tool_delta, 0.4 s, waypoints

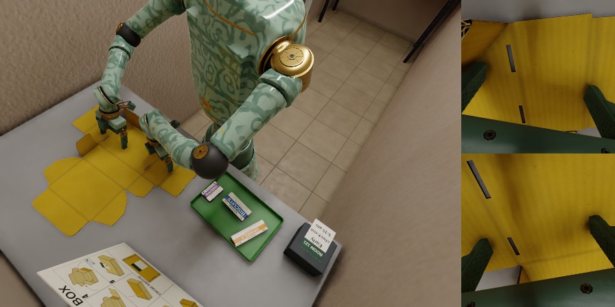R -390 860 604, -13 97 -19, 83 0 -56, 109. L -185 849 517, -1 100 0, 61 0 -79, 110. Base. Camera 876, 8 84 54, 100 -9 0

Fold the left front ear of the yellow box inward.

R507501518502502498501 L520478509499500478501 B500500500
